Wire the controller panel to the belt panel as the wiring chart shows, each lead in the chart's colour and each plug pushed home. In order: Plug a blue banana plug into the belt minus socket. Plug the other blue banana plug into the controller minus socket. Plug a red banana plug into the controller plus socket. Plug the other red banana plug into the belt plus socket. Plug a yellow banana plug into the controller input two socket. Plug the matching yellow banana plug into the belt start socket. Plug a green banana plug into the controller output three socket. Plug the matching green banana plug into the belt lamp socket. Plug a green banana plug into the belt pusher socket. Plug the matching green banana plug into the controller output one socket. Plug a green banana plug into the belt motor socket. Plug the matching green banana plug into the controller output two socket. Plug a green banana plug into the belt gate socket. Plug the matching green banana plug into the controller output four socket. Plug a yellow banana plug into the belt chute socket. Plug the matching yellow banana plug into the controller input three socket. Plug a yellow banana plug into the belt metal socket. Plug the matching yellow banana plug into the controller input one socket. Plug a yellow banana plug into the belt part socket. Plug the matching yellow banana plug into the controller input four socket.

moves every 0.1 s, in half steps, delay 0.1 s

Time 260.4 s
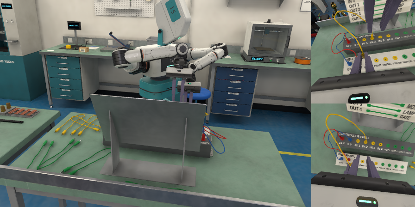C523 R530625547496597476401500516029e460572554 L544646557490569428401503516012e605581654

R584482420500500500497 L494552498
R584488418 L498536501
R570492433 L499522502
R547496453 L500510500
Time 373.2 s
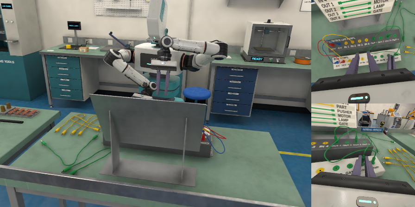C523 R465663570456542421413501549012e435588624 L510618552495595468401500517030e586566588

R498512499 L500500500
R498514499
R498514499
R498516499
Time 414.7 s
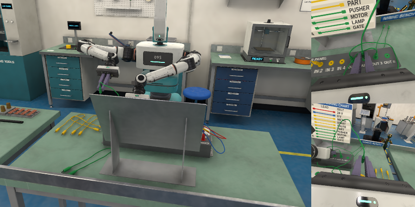C523 R425622576485544411401500516013e377584683 L473654533487566426401499517012e548592612

hold
hold
hold
L499500504
L499496504
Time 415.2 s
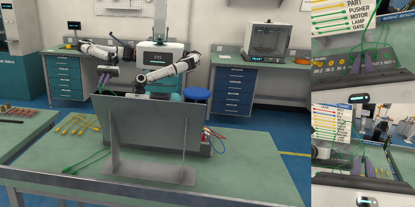C523 R425622576485544411401500516013e377584683 L473654533487566426401499517012e548592612

L498494506496502501500
L499494504491502502500
L499498502
L500500500498500501500
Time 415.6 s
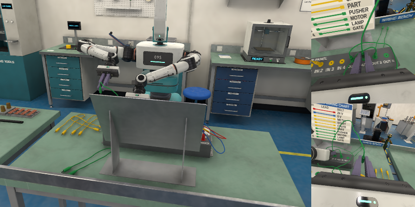C523 R425622576485544411401500516013e377584683 L472653534486564424402500517012e549591611

hold
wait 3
L501502498
L502502494
L501502496
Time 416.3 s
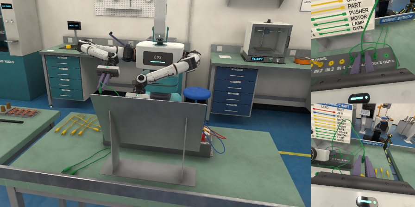C523 R425622576485544411401500516013e377584683 L472653534486563424402499517012e549592611

hold
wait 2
L500502500
L500504500
L500508500
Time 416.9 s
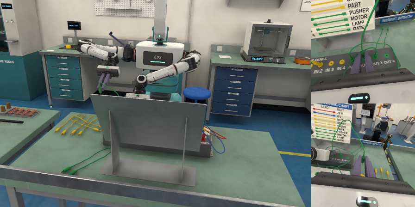C523 R425622576485544411401500516013e377584683 L472654533486563424402499517012e549592611

L500508500
L500510500
L500512500
hold
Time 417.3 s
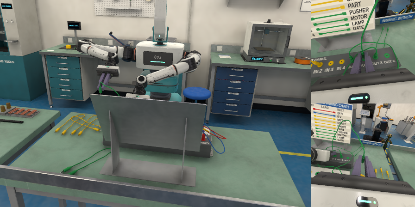C523 R425622576485544411401500516013e377584683 L472654533486563423402499517012e549592611

hold
L501512498
hold
L498512499
L499510502
L502512501
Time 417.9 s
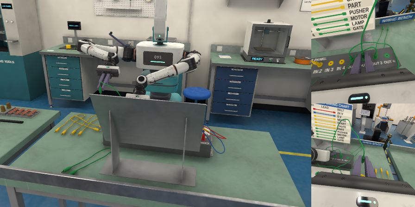C523 R425622576485544411401500516013e377584683 L472654533486562423402499517012e549592611

hold
L502510501
L504512501
L504512499
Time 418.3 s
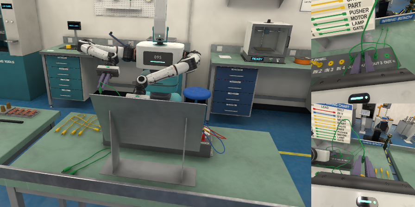C523 R425622576485544411401500516013e377584683 L472654533486562423402499518012e550592611

L503510497
hold
L503512497
L501512496
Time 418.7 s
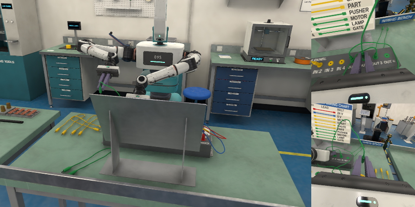C523 R425622576485544411401500516013e377584683 L472654533485563423402499518012e550592611

L499512496
L499512498
L499510502
hold
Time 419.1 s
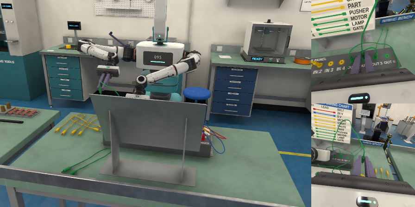C523 R425622576485544411401500516013e377584683 L472654533486562423402499517012e549593611

L497512503
L498512508
L500512508
L500512508
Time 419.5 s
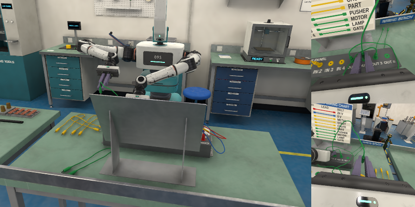C523 R425622576485544411401500516013e377584683 L472654533486562422401500517012e549593611

L498512506504500499500
hold
hold
L499512502
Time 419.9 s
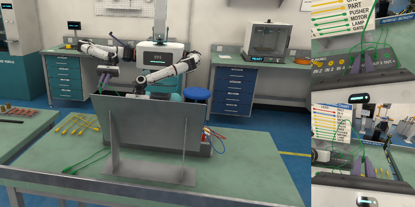C523 R425622576485544411401500516013e377584683 L472654533487562422401500517012e549593611

L499512502504498499500
hold
L503512505
L505512506
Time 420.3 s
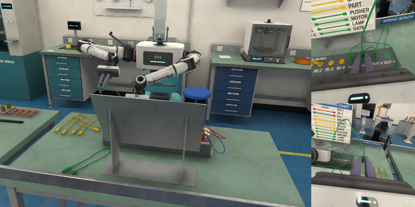C523 R425622576485544411401500516013e377584683 L472654533487562422401500516012e548593611

L505512504
L508512502504500499500
L508512500
L509512498
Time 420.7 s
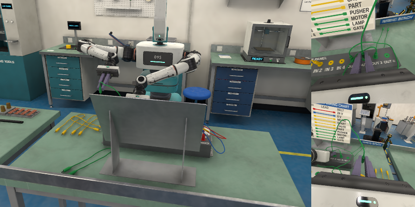C523 R425622576485544411401500516013e377584683 L473654534486562423401499517012e550593611

L505506497
L503504497
L502508499500500500500
L502510499
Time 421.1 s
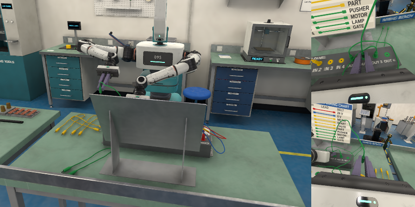C523 R425622576485544411401500516013e377584683 L473655534486563424401499517012e550593611

L502512499
L501512498500500500500
L501512498
L500516500
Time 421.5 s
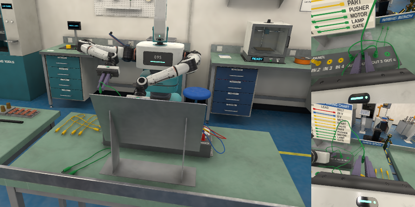C523 R425622576485544411401500516013e377584683 L473656534485562423402498518012e550594611

L500518500502500501500
L500518500
L500520500
L500520500
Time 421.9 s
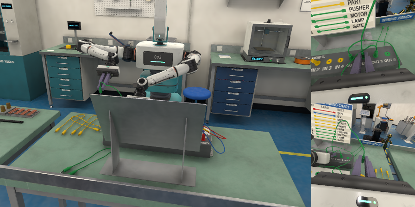C523 R425622576485544411401500516013e377584683 L473657534485562423402498518012e550594611

L502522501502500499500
L501520502500500500500
hold
L502520501502500499500
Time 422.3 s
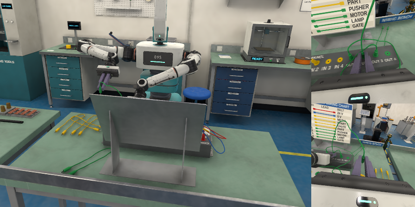C523 R425622576485544411401500516013e377584683 L473658534484560422402498518012e550595611

L502520501502500499500
L502522501
L502522501502500499500
L499502498500500500500
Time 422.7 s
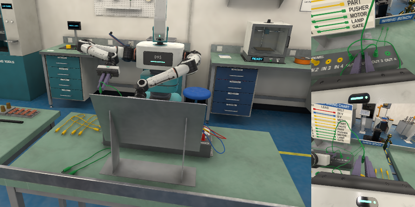C523 R425622577485544411401500516013e377584683 L473658534484559421402498518012e550595611

hold
hold
hold
hold
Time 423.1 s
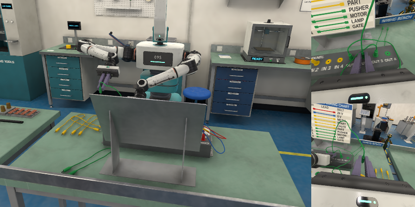C523 R425622576485544411401500516013e377584683 L473658534485559421402498518012e550595611

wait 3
L501506498
L501512498
L501516498
L501522498
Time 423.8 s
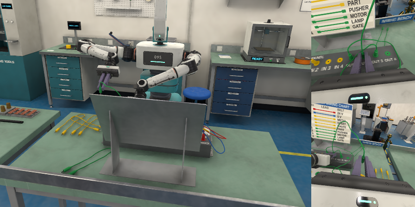C523 R425622576485544411401500516013e377584683 L473658534484559420402498518012e550595611

L501526498
L499502498500500500500
L500504500504500499500
hold
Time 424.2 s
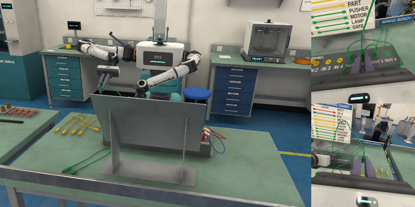C523 R425622576485544411401500516013e377584683 L472658534484559420402498518012e550595611

hold
hold
L500504500
hold
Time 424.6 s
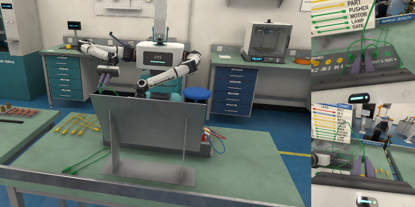C523 R425622576485544411401500516013e377584683 L472658534484559421402498518012e550596611

L500504500502500501515
hold
hold
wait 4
L503496505504500499500
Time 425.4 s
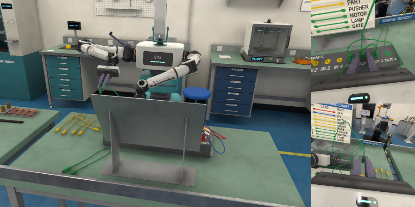C523 R425622576485544411401500516013e377584683 L472659534484559421402498518027e550596611

L504492514509500496500
L505482524518500497500
L508474538526500495500
R513502498 L512468551533500493500
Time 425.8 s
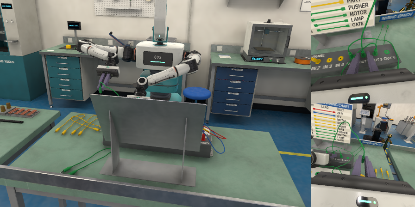C523 R425622576485544411401500516013e377584683 L473657537485565425402498518027e552593611

R530504496 L512466560540500491500
R557510490 L512464564546500491500
R586516484e546478414 L512460566549500489500
R604520480e563476398 L511446555540500491500
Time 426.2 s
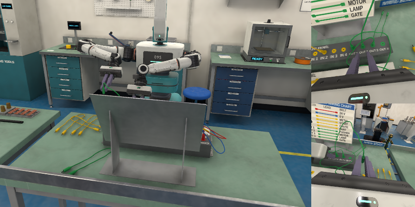C523 R434624575485544411401500516013e383581671 L476648551490587451402498517027e552585612

R612520481e579482394 L507428542529500494500
R616520482e586496398 L508412521516500496500
R616520482e596500407 L512406508507500498506
R614522481e599504419 L530408496
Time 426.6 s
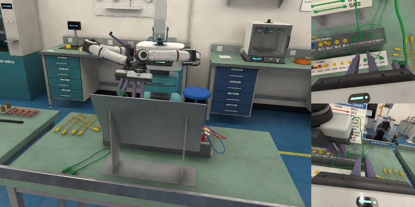C523 R456628571485544411401499516013e397579654 L478634558493594467402499517027e548579614

R609524482e599510431 L551414490
R598538485e592524444 L567424486500500500496
R583554487e584536454 L575434487
R564572489e569546464 L562448489
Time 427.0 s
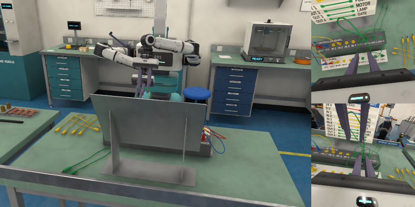C523 R479634567485544412401499517013e419582638 L488615557494595468402499517033e554571616

R546582493e553552474 L542464492500500500507
R528580496e541548483 L522482496
R516568496e522542490
R506552500e516532494
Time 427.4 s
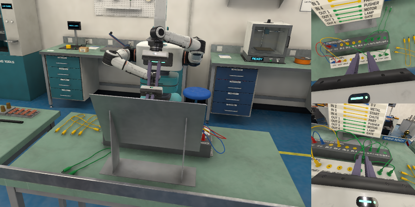C523 R490650566485544411401499517013e431592632 L498607555493595468402499518030e561567616

R502538501e505526497
R500522500e502516499
R500508500
R499506502
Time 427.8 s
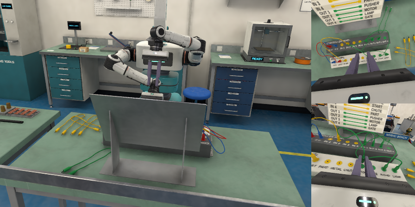C523 R491659565485544411401500516013e433598631 L498606555493595468402499518030e561566616

hold
hold
hold
hold
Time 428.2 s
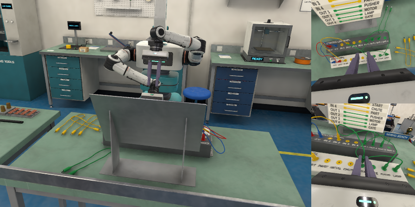C523 R491660566485544411401500516013e433598631 L498607555493595468402499518030e561566616

hold
hold
hold
hold
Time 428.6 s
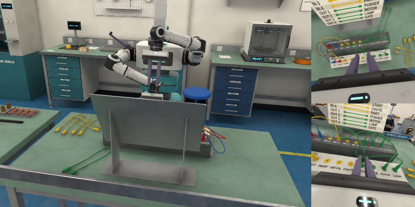C523 R491660566485544411401499516013e433598631 L498607555493595468402499518030e561566616

hold
hold
hold
hold
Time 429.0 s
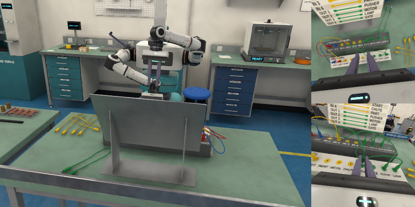C523 R491660566485544411401499516013e433598631 L498607555493595468402499518030e561566616

hold
hold
hold
hold
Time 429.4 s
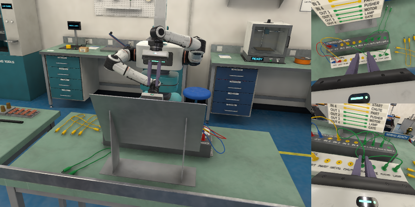C523 R491660566485544411401499516013e433598631 L498607555493595468402499518030e561566616

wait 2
R499502502
R498504501
R498506499
R500510500
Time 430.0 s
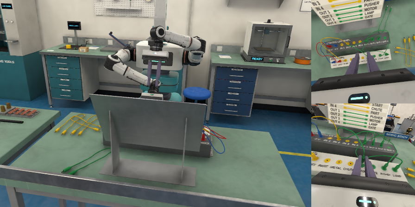C523 R491660566485544411401499516013e433598631 L498607555493595468402499518030e561566616

R500512500
R500510500
R500510500
R500510500
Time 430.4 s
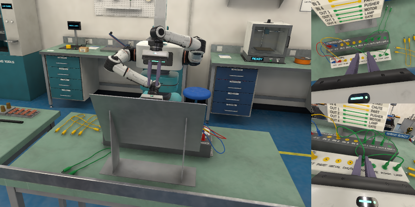C523 R491662566485544411401499516013e433600631 L498607555493595468402499518030e561566616

R500512500
R500514500 L501500498
R500516500
R500514500
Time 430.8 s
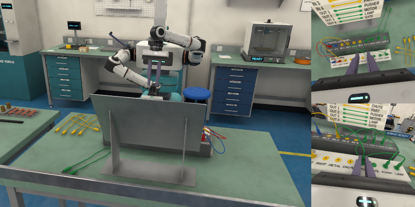C523 R491664566485543411401500516013e434601631 L498606555493595468402499518030e561566616

R500516500
R500520500
R500522500
R500524500
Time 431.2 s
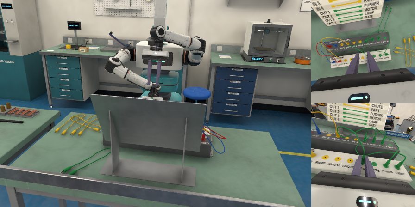C523 R491666566485542411401500516013e434602631 L498606555493595468402499518030e561566616

R500524500
R500528500504500499500
R501502498502500499500
hold
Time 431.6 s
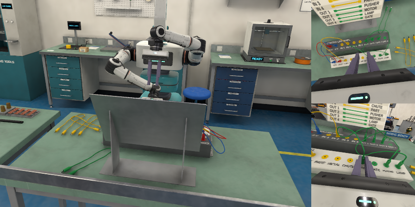C523 R491666566485541410401500517013e435604631 L498606555493595468402499518030e561566616

R500502500504500499500
hold
hold
hold
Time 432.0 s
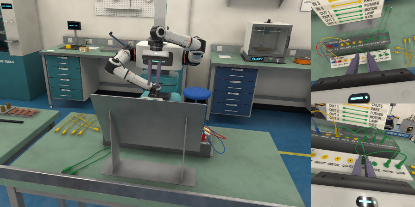C523 R491666566485543411401500517013e434603631 L498607555493595468402499518030e561567616

hold
R500502500502500501514
hold
R499504502
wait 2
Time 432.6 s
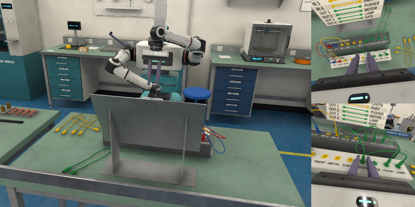C523 R491667566485543411401499517027e434603631 L498607555493595468402499518030e561566616

hold
R499496502502500499500
R502494509509500498500
R504490522515500498500
R509484540524500497500
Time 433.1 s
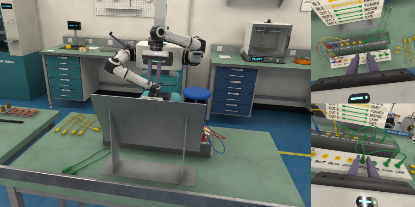C523 R491666567485547413401499517027e433601631 L498607555493595468402499518030e561566616

R509480555533500493500
R510478565542500492500
R513476570548500493500e481460507
R513472570549496496500
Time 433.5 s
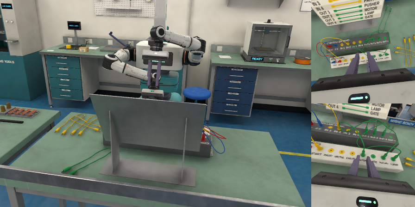C523 R493662578488566426401500516027e429596632 L498607555493595468402499518030e561566616

R509468563543488502503
R495460538531474515500
R485454514517460526500
R480450498509452532500
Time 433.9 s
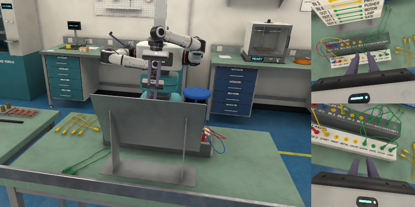C523 R494655591491585448400492505027e426588634 L498607555493595468402499518030e561567616

R476448491504448535500
R475448486504446535500
R475452486504448535500
R473456486503450534500
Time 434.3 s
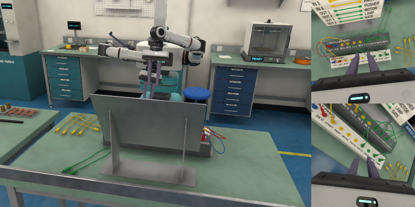C523 R489643589490585448411469467030e422579637 L498607555493595468402499518030e561567616

R470464483502450536500
R460478480504450537500
R453488476504448537500
R447496474505448539500
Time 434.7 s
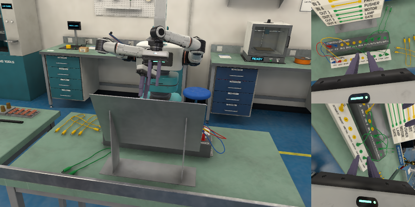C523 R482636585488583446441450437030e418574641 L498607555493595468402499518030e561567616

R447496474505448539500e469488520
R445496474505448539500e469488522
R445496474505448539500e470492523 L499502502499502502500
R446496472505448541500 L498504508494508505500
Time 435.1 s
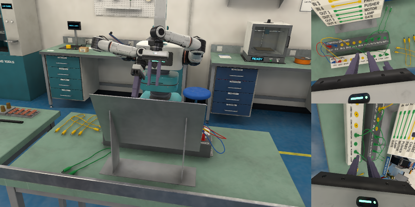C523 R470635580486581443486442420030e410572646 L498606555493595468402499518030e561566616

R448496472505448541500 L499504516490518507500
R447496474507448542500 L497506530481530513500
R447496474507448542500 L494508540473540519500
R447496474506448543500 L493510546469546522500
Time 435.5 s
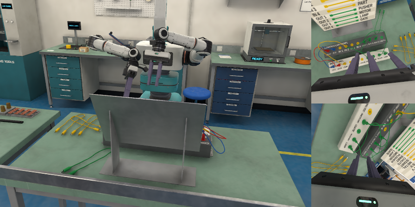C523 R458634573485579441535448422030e404571651 L497608559483591462405495531030e573568615

R445496474506450543500 L492510550467546521500
R445496474508450544500 L494508550465542519500
R445496474508452544500 L493506546466536515500
R449496475507454542500 L494506536476528512500
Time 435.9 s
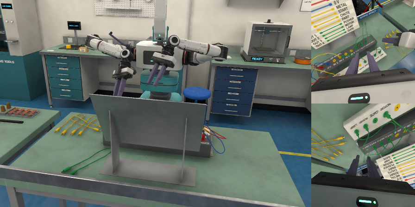C523 R446633568483577438576470442030e399571655 L496609569456574450421495561030e597576618

R452498478508458538500 L496504522486518506500
R466498482506468529500e495492511 L499502510493508502500
R478498489503480520500
R491498495
